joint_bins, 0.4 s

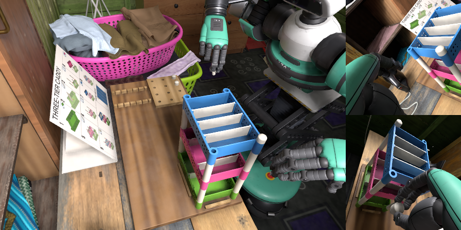R joints 130 49 -82 120 104 -66 15, 461 -23 351, 1 2 -100, 50 87 2, 11, tips 14 34 124, 24 61 126, 5 58 124, -10 43 56, -22 42 51. L joints 46 70 13 103 104 -87 -26, 519 364 360, 17 -18 -97, -67 70 -25, 96, tips 15 12 123, 21 -106 124, 4 -106 125, -12 -107 122, -28 -104 102. Torso joints 89. Base. Camera 863 449 752, -34 -61 -72, -89 45 4

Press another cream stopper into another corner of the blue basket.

139 80 127 94 123 128 145 0 128 128 128 128 128 128 128 128 128 128 128 128 128 128 128 128 128 128 128 128 128 128 255 128 128 128 128 128 128 128 128 128 128 128 128 128 128 128 128 128 128 128
